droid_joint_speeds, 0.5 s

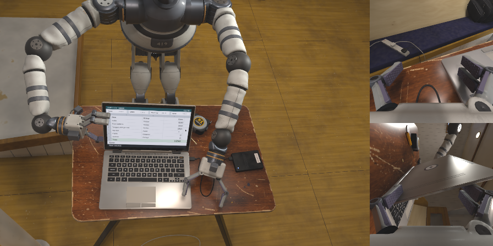R joints 94 59 84 68 8 -73 -26, 492 -214 873, 16 99 2, -5 -1 100, 120. L joints 115 8 38 47 -16 2 150, 742 86 790, 80 -34 -49, -39 -92 -1, 120. Torso joints 390. Camera 1085 -161 1873, -51 18 -84, 12 98 13

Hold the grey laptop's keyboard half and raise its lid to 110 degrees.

[0.07, 0.07, -0.08, 0.03, 0.03, -0.05, 0.33, 0.00, 0.22, 0.02, -0.12, 0.21, 0.11, 0.02, 0.03, 0.00, 0.000]
